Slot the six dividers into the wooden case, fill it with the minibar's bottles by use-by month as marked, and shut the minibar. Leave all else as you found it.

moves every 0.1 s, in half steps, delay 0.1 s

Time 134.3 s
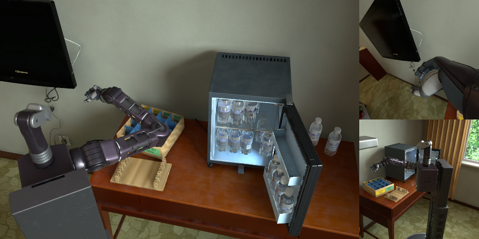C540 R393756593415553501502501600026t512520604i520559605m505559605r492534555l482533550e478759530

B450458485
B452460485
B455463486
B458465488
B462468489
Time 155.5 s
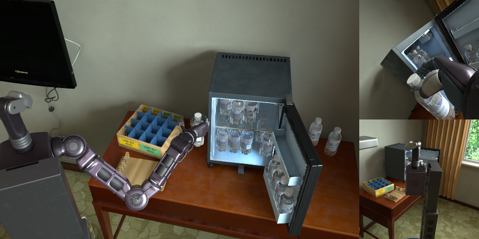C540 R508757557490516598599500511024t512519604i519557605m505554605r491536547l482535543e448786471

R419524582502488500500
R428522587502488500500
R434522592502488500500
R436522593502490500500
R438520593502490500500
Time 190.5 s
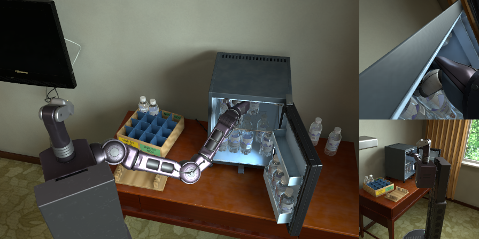C540 R562750582488516598599500512027t513518605i520559606m505558605r491534555l482533550e501773492

Ri500499499m500495500
Rt500503500i500498500m501500500
Rt501512498i499496499m500499499r500500499l500500499
Rt501519496i499492498m500495498r500500497l501500498
R496498497t501519495i499490497m500493497
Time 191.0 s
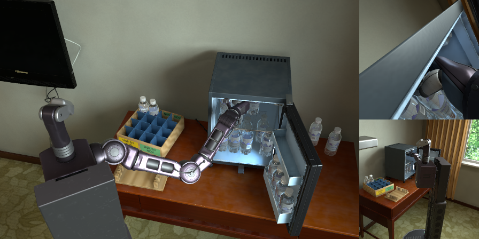C540 R562750582488516598599500512024t513520604i520558606m505556605r491534553l482533549e501773492

R494494487i499489497m500492497r500500498l501501498
R491490472t502518495r500500498l501500498
R488490453r500500498l500500498
R484492438t503520494i498489497m499492497r500500498l500500498e490512452
R482494426r500500498l500500498e485514443
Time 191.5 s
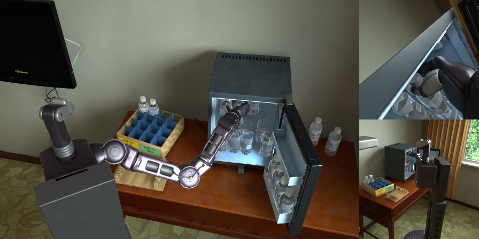C540 R560750573488516598599500512024t511520604i520557605m505556605r492534551l482533546e499775486

R480496415t504520494r500500498e482516438
R479496409r500501498l500501498e478516436
R479492409496500499500
R474476412494502499500
R467454419496506499500
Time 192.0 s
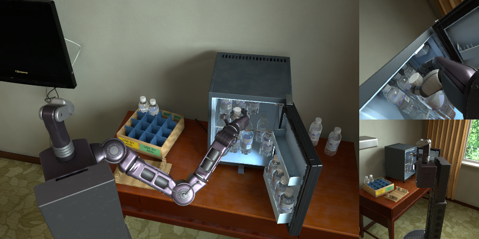C540 R555747548490519598599500510023t512520604i520557605m505556605r492534548l482534543e494778468

R462428439498510500500t505520494r500501499l500501499e494496475
R461412457498514498500e507486495
R463406469500516498500e517478507
R464406474500516500500e521468506
R469422479502514500500
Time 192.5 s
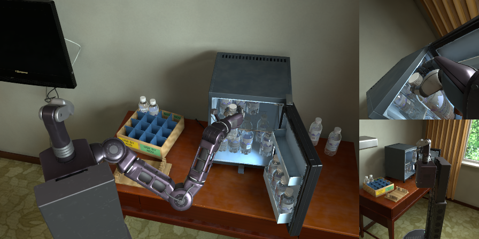C540 R548728538502520598600500498023t513520604i520557605m505556604r492535547l482535543e495774465

R476444486500510500500
R485470491
R492486499
hold
hold
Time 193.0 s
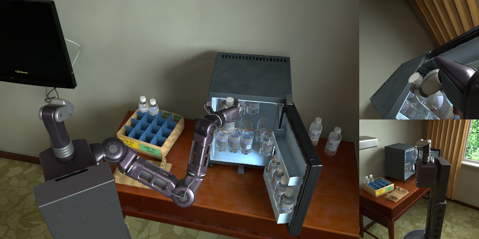C540 R545720536506520598600500494023t513520604i520557605m505555604r492535547l482535543e497770465

hold
hold
hold
R496496499
hold
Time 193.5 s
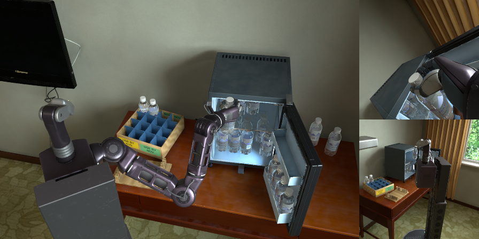C540 R545720535506520598600500494023t513520604i520557605m505555604r492535547l482535543e497770465

hold
hold
hold
hold
hold
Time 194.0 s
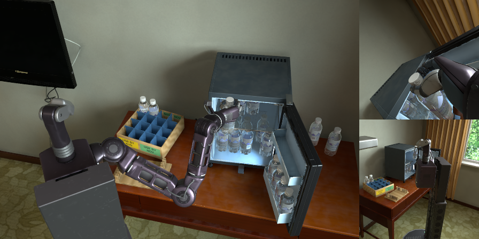C540 R545720535506520598600500494023t513520604i520557605m505555604r492535547l482535543e497770465

hold
R477504516502496500500t502520494r500501499
R458514535502492500500
R440528555502486498500
R428538565502482498500
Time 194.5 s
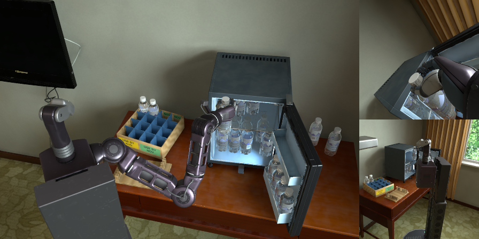C540 R536725543499518598600500501023t511520604i520557605m505556605r492536547l482535542e496773467

R421542570502478500500
R421542570502478500500
R422544568502478498500e485530518
R421546570502476498500e485528518
R421544570502476500500t505520494
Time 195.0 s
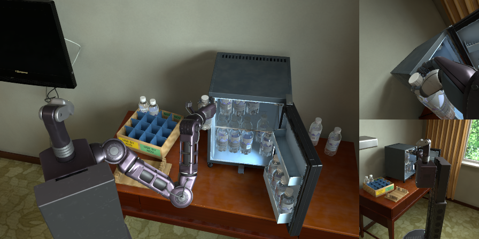C540 R516736561480516597598499521023t512520604i520557605m505556605r492536547l482535542e492782472

R421544570500476500500
R421544572500476498500
R421544572502476498500
R423544570502478500500e488522533
R421544570502478500500e490518533
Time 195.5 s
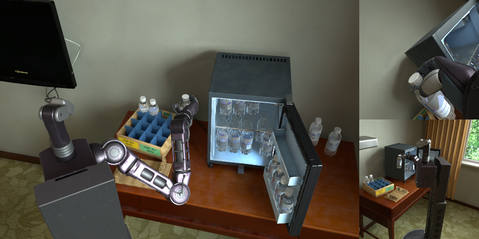C540 R498747578463515592592498538023t513520604i520557605m505555604r492536547l482535542e488790481

R423544570502478498500
R423546572502476498500
R423546570500476500500
R421546570500478500500
R423544570502478498500e492508547
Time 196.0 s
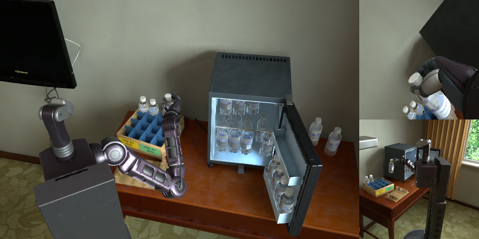C540 R477759596445513582583498556023t513520604i520557605m505555604r492536547l482535542e485794492

R423544572502478498500e494504550
R425546571502478500500
R423544570502478500500
R423544570502478498500
R423546570502478498500
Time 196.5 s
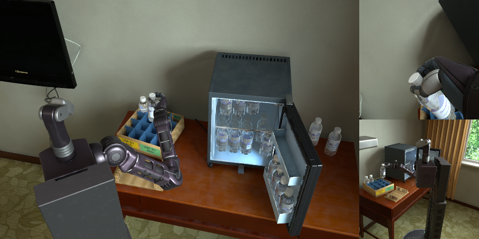C540 R457771614429511570570495571023t513520604i520557605m505555604r492536547l482535542e481796507

R427544571500478498500
R431542570500480498500
R442534565500486500500
R453526561500492500500
R464518555
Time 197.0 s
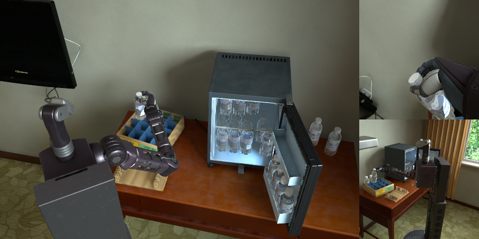C540 R439781632420511558558494581023t513520604i520557605m505555604r492536547l482535542e477792523

R472514548
R480510537
R485506528
R491502515
Rt502520494m500494498
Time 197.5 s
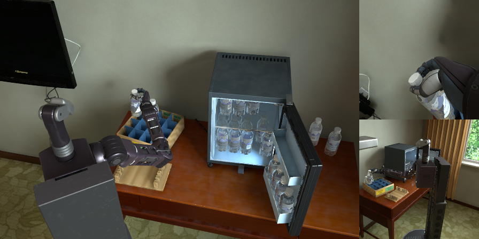C540 R434784641419512558558494581023t513520604i520557605m505555604r492536547l482535542e471791532

hold
hold
hold
hold
R501496494
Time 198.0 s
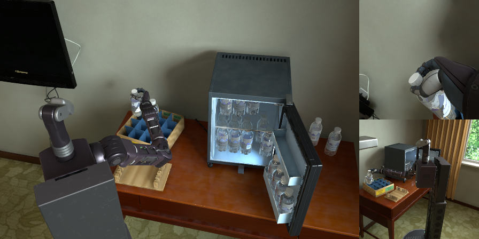C540 R434784641420512558558495581023t512520604i520557605m505556605r492536547l482535542e471791532

hold
hold
hold
hold
hold
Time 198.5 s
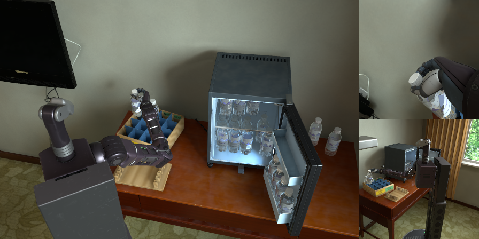C540 R435784641420512558558495581023t512520604i520557605m505556605r492536547l482535542e471791532

hold
hold
R499498496
R499502496
R497504495
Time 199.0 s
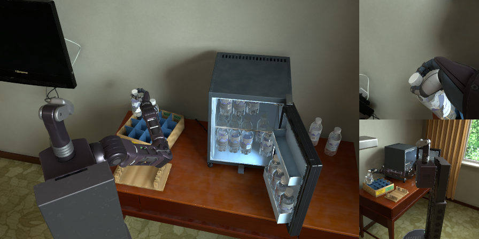C540 R435785641420512558558495581023t512520604i520557605m505556605r492536547l482535542e471791531

R497504495
R497502493
R497502493t505520494m499493498
R497504493
R499508494
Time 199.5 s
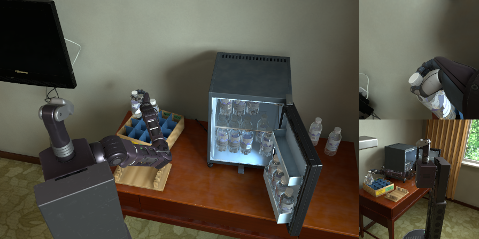C540 R434786640420512558558494581023t513520604i520557605m504555605r492536547l482535542e471792531

R501508492
R501508492
R499508492
R499512494
R498498498500500500500t501520494
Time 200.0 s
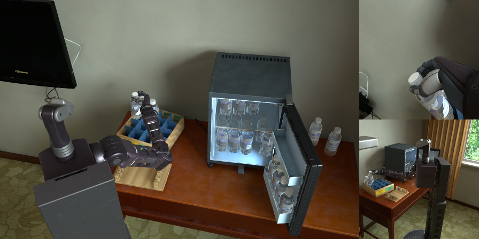C540 R435788639420511559558494581023t514521604i520558605m504556605r492536547l482535542e471792529

R496498501
hold
hold
hold
hold
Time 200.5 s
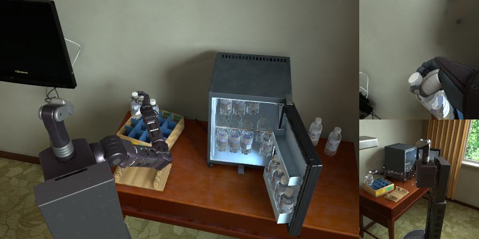C540 R435788639420511558558494581023t513521604i520558605m504556605r492536547l482535542e471793530

R498498500
R498488500
R498478498
R498478498
hold
hold
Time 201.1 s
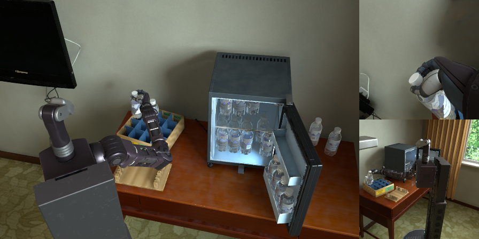C540 R434786639420511558558494581023t512521604i520558605m504556605r492536547l482535542e471792530

hold
hold
hold
hold
hold
